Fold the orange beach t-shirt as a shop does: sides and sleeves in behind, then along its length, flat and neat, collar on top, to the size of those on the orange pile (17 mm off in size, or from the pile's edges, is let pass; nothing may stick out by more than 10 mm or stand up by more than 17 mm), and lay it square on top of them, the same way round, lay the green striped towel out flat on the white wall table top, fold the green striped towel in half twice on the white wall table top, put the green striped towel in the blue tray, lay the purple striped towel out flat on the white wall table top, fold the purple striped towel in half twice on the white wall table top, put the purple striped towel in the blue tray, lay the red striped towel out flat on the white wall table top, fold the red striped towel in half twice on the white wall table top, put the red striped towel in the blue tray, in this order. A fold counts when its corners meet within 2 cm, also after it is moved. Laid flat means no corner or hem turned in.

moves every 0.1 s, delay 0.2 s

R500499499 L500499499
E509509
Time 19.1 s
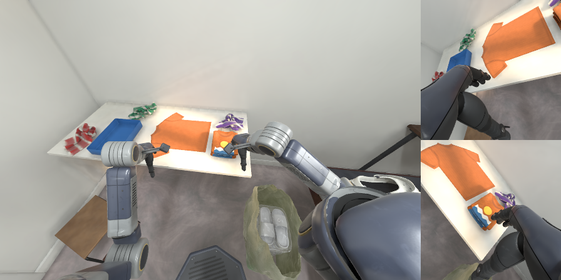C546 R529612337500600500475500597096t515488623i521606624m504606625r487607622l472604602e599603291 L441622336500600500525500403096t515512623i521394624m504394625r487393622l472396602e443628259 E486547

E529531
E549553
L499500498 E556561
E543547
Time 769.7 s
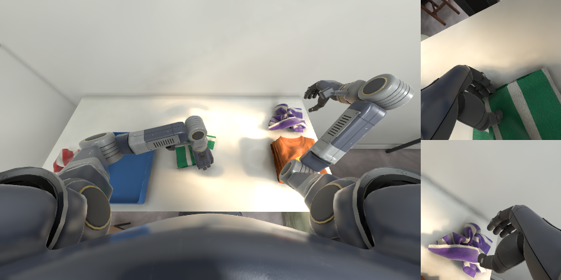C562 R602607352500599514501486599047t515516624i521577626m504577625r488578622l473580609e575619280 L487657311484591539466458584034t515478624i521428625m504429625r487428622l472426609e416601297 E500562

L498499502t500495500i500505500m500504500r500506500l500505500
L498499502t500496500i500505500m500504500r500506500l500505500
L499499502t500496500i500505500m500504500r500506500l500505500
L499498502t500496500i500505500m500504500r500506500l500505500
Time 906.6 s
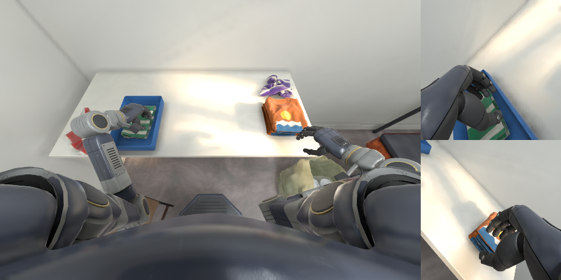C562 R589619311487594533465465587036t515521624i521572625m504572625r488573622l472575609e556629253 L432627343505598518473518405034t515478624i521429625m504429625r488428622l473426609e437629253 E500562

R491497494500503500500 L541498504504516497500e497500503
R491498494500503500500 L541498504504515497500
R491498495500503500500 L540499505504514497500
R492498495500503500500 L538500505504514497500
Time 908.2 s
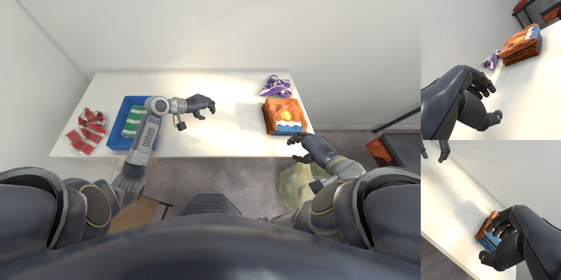C562 R577616304493594534479466592036t515521624i521572625m504572625r487573622l472575609e540627237 L499627354535592520420540455034t515478624i521429625m504429625r488428622l473426609e431624271 E500562

L500500499
hold
hold
hold
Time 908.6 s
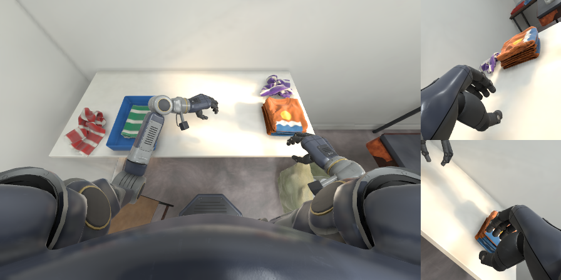C562 R576616304493594533480466592036t515521624i521572625m504572625r487573622l472575609e539627236 L501627354536591519419540457034t515478624i521429625m504429625r488428622l473426609e431623272 E500562

R501500499
hold
hold
R500500499
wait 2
B503499500
B511496500
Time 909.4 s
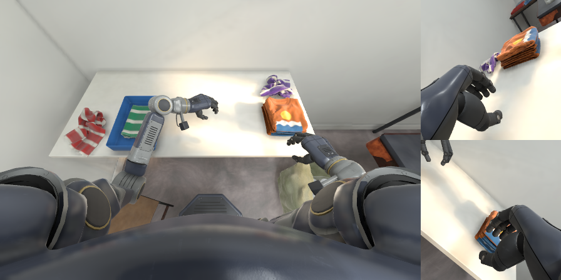C562 R577616304493594533480466592036t515521624i521572625m504572625r487573622l472575609e539627236 L501627354536591519419540457034t515478624i521429625m504429625r488428622l473426609e431623272 E500562

B522492500
B533487501
B542484501
B550481501
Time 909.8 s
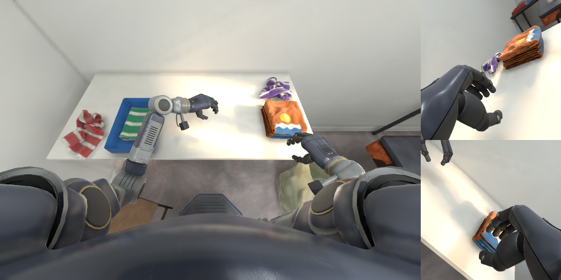C561 R577616305493594534480465592036t515521624i521572625m504572625r488573622l472575609e539627236 L502627355536591519420541457034t515478624i521429625m504429625r488428622l473426609e431623273 E500562

B554480500
B555479500
B554480501
B551481501
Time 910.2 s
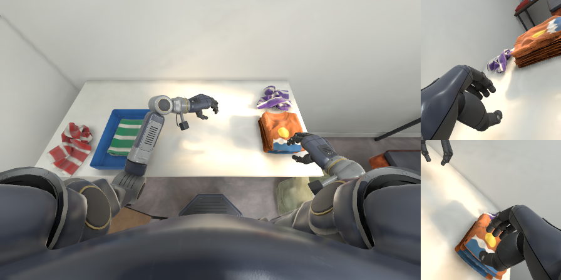C562 R577616304493594533480466592036t515521624i521572625m504572625r487573622l472575609e538627233 L501627354536591519419540457034t515478624i521429625m504429625r488428622l473426609e430623269 E500562

B545483501
B537486500
R499499497 B528490500
B516494500
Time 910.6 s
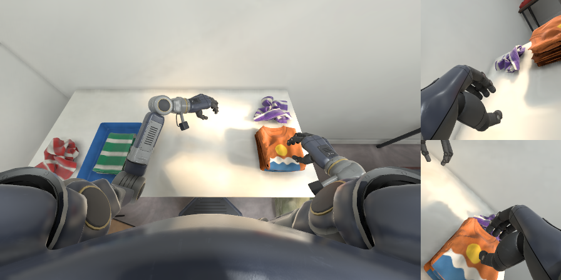C562 R576616303493594533480466592036t515521624i521572625m504572625r487573622l472575609e538627233 L501628353536592519419540457034t515478624i521429625m504429625r488428622l473426609e430623269 E500562

hold
hold
hold
hold
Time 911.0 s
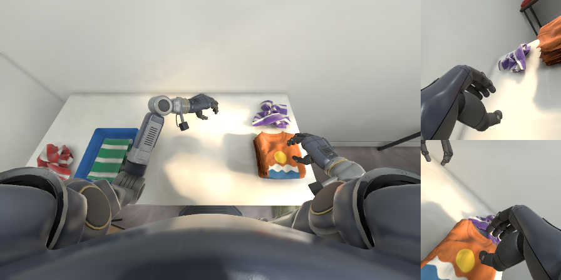C562 R576616303493594533480466592036t515521624i521572625m504572625r488573622l472575609e539627235 L501627353536592519419540457034t515478624i521429625m504429625r488428622l473426609e431623271 E500562

hold
hold
hold
hold
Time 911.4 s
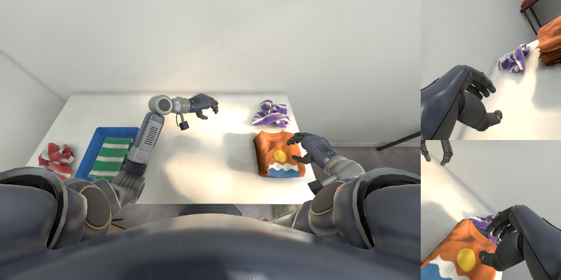C562 R577616304493594533480466592036t515521624i521572625m504572625r487573622l472575609e539627236 L501628354536591519419540457034t515478624i521429625m504429625r488428622l473426609e431623272 E500562

hold
hold
L504502501500501500500
L508505502501502499500
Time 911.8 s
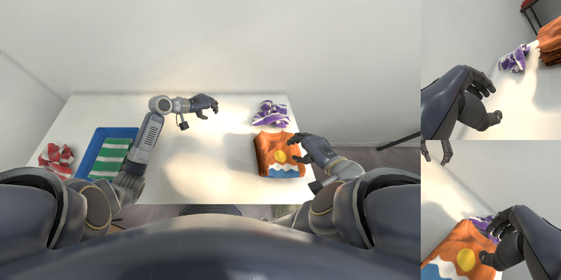C562 R577616304493594534480466592036t515521624i521572625m504572625r487573622l472575609e539627236 L501627354536591519419540457034t515478624i521429625m504429625r488428622l473426609e431623272 E500562

L513507503501502498500
L517509503501503498500
L520511505502504498500
L522513505502504497500
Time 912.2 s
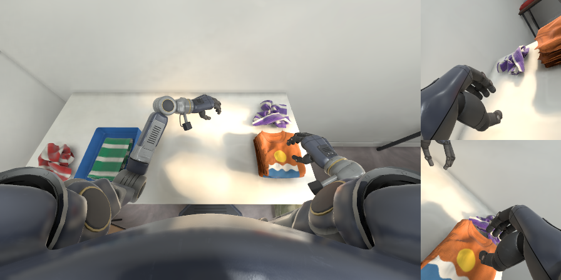C562 R577616304493594533480466592036t515521624i521572625m504572625r487573622l472575609e539627236 L506630355538591519419542459034t515478624i521429625m504429625r488428622l473426609e432623273 E500562

L522514505501503497500
L522513505501503497500
L523513505502503497500
L523513504502503497500
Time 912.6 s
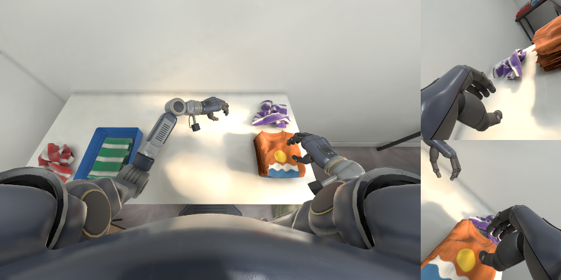C562 R577616304493594533480466592036t515521624i521572625m504572625r488573622l472575609e539627236 L515636358542589518418546465034t515478624i521429625m504429625r488428622l473426609e434622277 E500562

L522513504501503497500
L522513504501503497500
L522514503502502497500
L522513503502502497500
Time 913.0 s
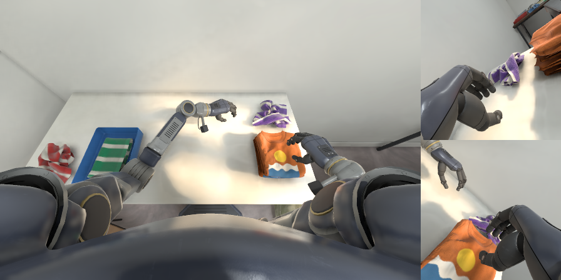C562 R577616304493594533480466592036t515521624i521572625m504572625r487573622l472575609e539627236 L526642360547587517419550470034t515478624i521429625m504429625r488428622l473426609e437621282 E500562

L520512503501502497500
L518511503501502497500
L514508502
L510505501501501498500
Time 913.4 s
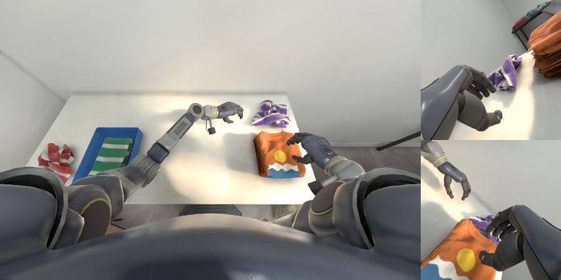C562 R576616304493594533480466592036t515521624i521572625m504572625r487573622l472575609e539627236 L535648362551584517420554473034t515478624i521429625m504429625r488428622l473426609e443619286 E500562

L505502499
hold
hold
L499500499
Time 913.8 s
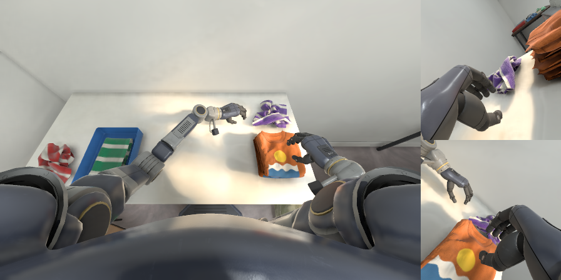C562 R576616304493594533480466592036t515521624i521572625m504572625r487573622l472575609e539627236 L539650363553583517421556475034t515478624i521429625m504429625r488428622l473426609e446618288 E500562

hold
hold
L502500500
L504501501500500499500
L507502502501500498500
